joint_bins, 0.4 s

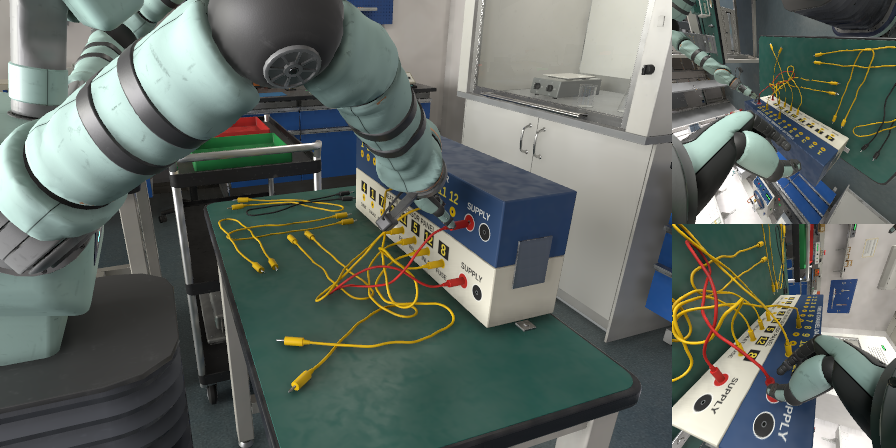R joints 137 63 -135 107 13 -1 58, 611 -132 168, 66 -4 -75, 12 99 5, 8, tips 13 24 105, 13 54 105, 5 37 62. L joints 144 103 -91 102 151 -100 -45, 463 349 402, 64 28 -71, 0 93 37, 8, tips 12 -25 104, 13 -54 105, 6 -37 63. Torso joints 177. Base. Camera 218 -733 458, 31 87 -39, 94 -34 -1

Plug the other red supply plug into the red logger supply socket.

120 128 133 127 127 125 126 26 128 128 128 128 128 128 128 128 128 128 128 128 128 128 128 128 26 128 128 128 128 128 128 128 128 128 128 128 128 128
